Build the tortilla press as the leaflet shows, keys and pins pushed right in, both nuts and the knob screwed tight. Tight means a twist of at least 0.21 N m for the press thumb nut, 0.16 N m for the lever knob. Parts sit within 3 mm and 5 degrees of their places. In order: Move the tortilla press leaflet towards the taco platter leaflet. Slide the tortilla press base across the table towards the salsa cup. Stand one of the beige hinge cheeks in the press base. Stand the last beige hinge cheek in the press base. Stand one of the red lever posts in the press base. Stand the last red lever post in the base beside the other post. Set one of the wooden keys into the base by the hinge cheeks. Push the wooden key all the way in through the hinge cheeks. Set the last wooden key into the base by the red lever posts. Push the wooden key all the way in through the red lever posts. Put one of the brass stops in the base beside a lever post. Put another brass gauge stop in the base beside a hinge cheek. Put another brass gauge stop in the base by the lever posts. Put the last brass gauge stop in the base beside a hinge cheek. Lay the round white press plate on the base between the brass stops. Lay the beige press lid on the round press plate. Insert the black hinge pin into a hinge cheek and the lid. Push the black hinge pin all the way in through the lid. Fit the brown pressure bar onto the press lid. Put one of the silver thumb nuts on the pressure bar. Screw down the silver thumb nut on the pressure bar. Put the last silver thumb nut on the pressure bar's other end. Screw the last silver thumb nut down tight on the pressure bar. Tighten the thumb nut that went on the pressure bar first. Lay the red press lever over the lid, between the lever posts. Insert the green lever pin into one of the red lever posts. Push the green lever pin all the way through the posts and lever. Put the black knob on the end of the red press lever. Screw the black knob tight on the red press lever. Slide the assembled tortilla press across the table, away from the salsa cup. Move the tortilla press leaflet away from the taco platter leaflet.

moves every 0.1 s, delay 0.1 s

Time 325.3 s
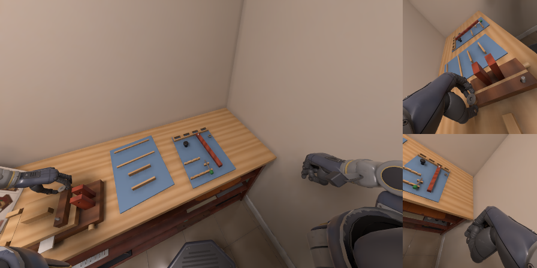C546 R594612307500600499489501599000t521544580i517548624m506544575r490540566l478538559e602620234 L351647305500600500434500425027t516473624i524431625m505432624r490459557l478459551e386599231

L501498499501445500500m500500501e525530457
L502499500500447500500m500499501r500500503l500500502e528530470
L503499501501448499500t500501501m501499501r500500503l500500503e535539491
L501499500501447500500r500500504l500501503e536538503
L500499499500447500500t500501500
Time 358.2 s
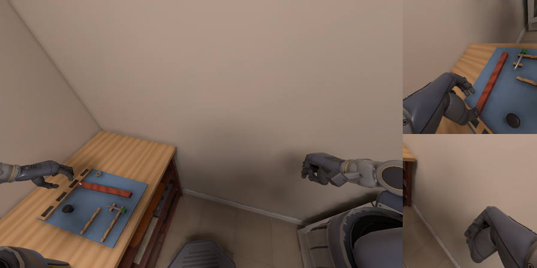C546 R594611307500600499489501599000t521544580i517548624m506544575r490540566l478538559e602620235 L355643315501600500438501421033t515478624i524429626m507429626r490460566l478461559e386599240

L515532539500480500500
L514532536500480500500e511515511
L512530531500482501500e510512509
L509523522501487501500
L506515514501491501500
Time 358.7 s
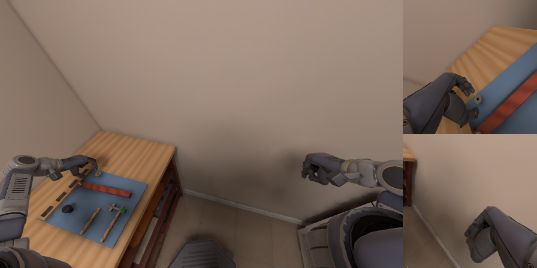C546 R594611307500600499489501599000t521544580i517548624m506544575r490540566l478538559e602620234 L361660334500600499469499405033t515478624i524429626m507429626r490460566l478461559e392607247

L503508507
hold
hold
hold
L498506496501499500500
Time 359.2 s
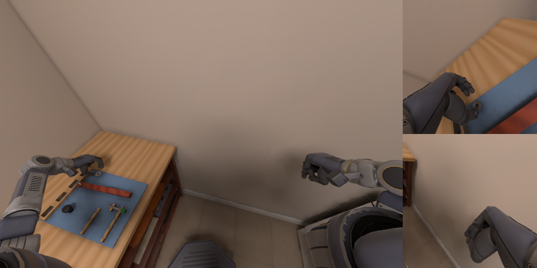C546 R594611307500600499489501599000t521544580i517548624m506544575r490540566l478538559e602620234 L362663337500600500474500403033t515478624i524429626m507429626r490460566l478461559e393608248

L495514494
L497517495
L499514498
L500508499
hold
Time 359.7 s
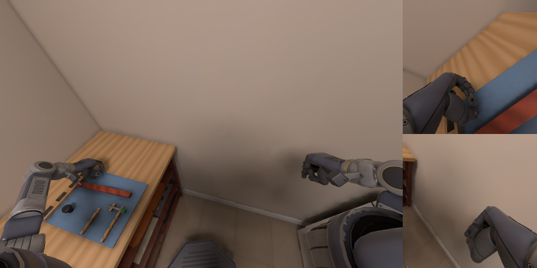C546 R594611307500600499489501599000t521544580i517548624m506544575r490540566l478538559e602620234 L361670336500600501475501403033t515478624i524429626m507429626r490460566l478461559e394610248

hold
Lt500497501i499506500m500505500
Lt500496501i499507500m500506500
Li500507499m500506499
Lt499495500m500504500
Lt500493498i500504499m499503499
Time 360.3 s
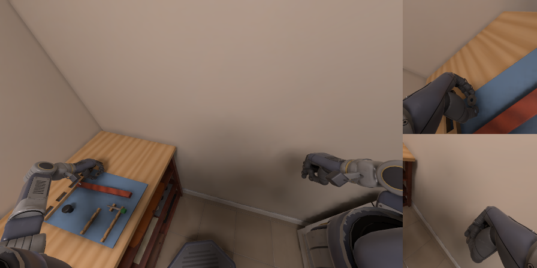C546 R594611307500600499489501599000t521544580i517548624m506544575r490540566l478538559e602620234 L361670336500600501475501403023t515474625i524436625m507435625r490460566l478461559e394610248

Lt501481494i498509497m499508497r500500498l501500498
Lt503472489i497515495m499513494r500500497
Lt503475491m500511495l501500497
Lt503477492r500500497
Lt503479493r500500497l501500498
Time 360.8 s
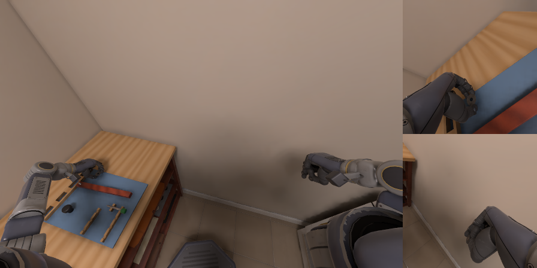C546 R594611307500600499489501599000t521544580i517548624m506544575r490540566l478538559e602620234 L361670336500600501475501403018t515470624i523436625m506438624r490460563l479461557e395610248

Lt503481494i499512497m499509497l500500498
L501498499t502484495i499511497m499507497r500500497l500500498
L501490499t501485496i499510497m500506498l500500498
L500480499t501488496i499509497m500504498r500499497l500499498
L500471499t501490498i499508498m500503499l500499498
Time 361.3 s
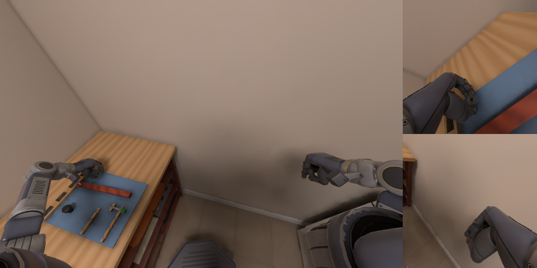C546 R594611307500600499489501599000t521544580i517548624m506544575r490540566l478538559e602620234 L361668335500600501475501403019t515471624i524437626m506438625r490460559l479461553e394609247

L500466499t501491498i499507498e491490494
L500459499t502490498r500499499l500499499e489487494
L501455499l500499499e489486496
L501454499t502490498m500503499r500499499e490485498
L500457499t501491498m500502499r499499499l500499499e491485499
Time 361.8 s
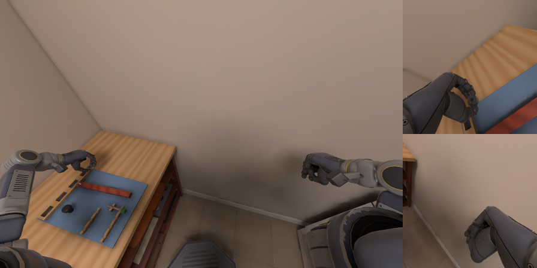C546 R594611307500600499489501599000t521544580i517548624m506544575r490540566l478538559e602619234 L361647336500600501475501403019t515472624i524437626m506438625r490459557l478459551e389603244

L500467499e493487500
L501478499r500499499
L501489499t501492498
L501496499
Lt502491498
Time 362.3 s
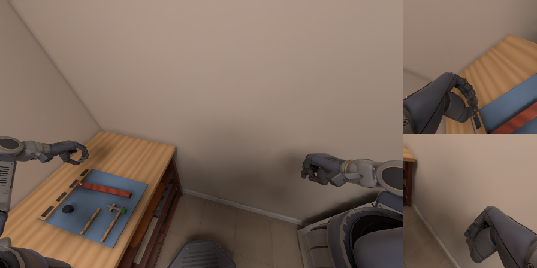C546 R594611307500600499489501599000t521544580i517548624m506544575r490540566l478538559e602620234 L361634335500600501475501403020t515472624i524437625m506438625r490457556l478458551e386599244

hold
Lt502489497i498507498
B497501505
B490504515
Lt502489497i499508497m500503499 B483507526
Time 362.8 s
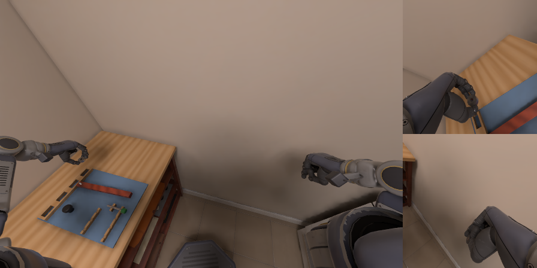C546 R594612307500600499489501599000t521544580i517548624m506544575r490540566l478538559e601620233 L361634335500600500475500403019t515472624i524437626m506438625r490457556l478458551e385599241

Lt502488497i499509497m500504499 B477509536
Lt502487497 B471511546
L499499498t502486496i498510497m500505498 B465513555
Lm500504498 B460515562
Lt502487496 B457516567
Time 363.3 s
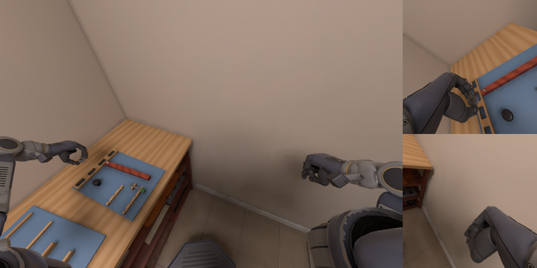C546 R594611307500600499489501599000t521544580i517548624m506544575r490540566l478538559e601620234 L361634335500600500475500403019t515472624i524437625m506438625r490457556l478458551e385599238

B454516572
B451517576
Lt502485496i499511497m500504499 B450517578
Lt502483495m500505498 B450517578
B450517577
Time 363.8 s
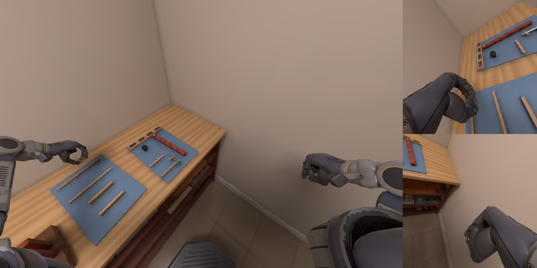C546 R594611307500600499489501599000t521544580i517548624m506544575r490540566l478538559e601620234 L361635335500600501475501403019t516472624i524437625m506438625r490457556l478458551e385599237

B452517574
Lt502485496m500504498 B456516570
Lt502486497i498510497m500504499 B459515564
Lt502487497 B463513557
Lm499503499 B469512549
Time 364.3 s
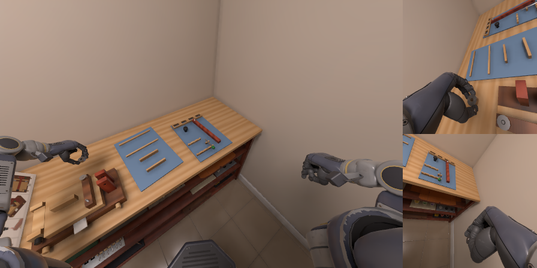C546 R594611307500600499489501599000t521544580i517548624m506544575r490540566l478538559e602620235 L361635336500600501475501403019t515472624i524437626m507438625r490457556l478458551e386599240

Lt502489497i498508497 B475510540
Lt502491498i498507498m500501499 B481507530
Lt502492498m500501500 B488505520
Lt501491498 B495503509
hold
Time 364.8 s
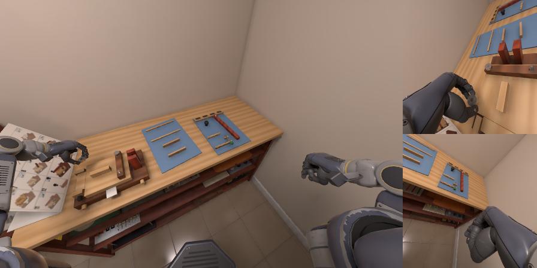C546 R594611308500600500489500599000t521544580i517548624m506544575r490540566l478538559e602620236 L361634336500600501475501403020t516472624i524437626m506438625r490457556l478458551e387599245

Lm500502499
hold
hold
hold
hold
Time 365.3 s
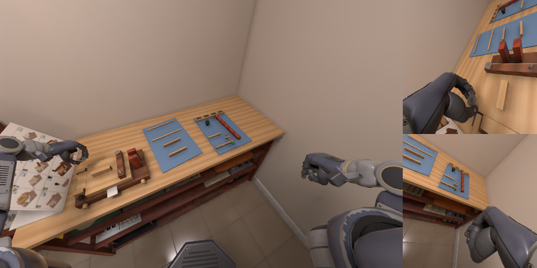C546 R594611307500600499489501599000t521544580i517548624m506544575r490540566l478538559e602620234 L361634335500600501475501403020t515472624i523437626m506438625r490457556l478458551e386599244

hold
hold
hold
L512498496500493500500
L524498492500486500500
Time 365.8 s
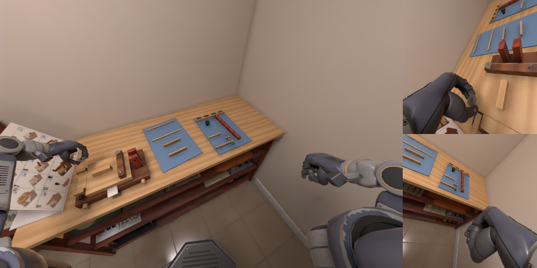C546 R594611307500600499489501599000t521544580i517548624m506544575r490540566l478538559e602620234 L361634335500600500476500403020t515472624i523437626m506438625r490457556l478458551e387600242

L538499489500479500500
L548499487500473500500
L554503487500469500500
L555506487500468500500e524527491
L551510488500470499500
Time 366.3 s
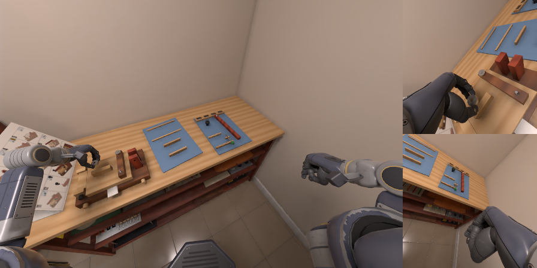C546 R594611307500600499489501599000t521544580i517548624m506544575r490540566l478538559e602620235 L385635330499600501523501403020t515472624i523437626m506438625r490457556l478458551e398615232

L545512489500472499500
L535511491500478500500
L524507494499485500500
L512504496499493500500
hold
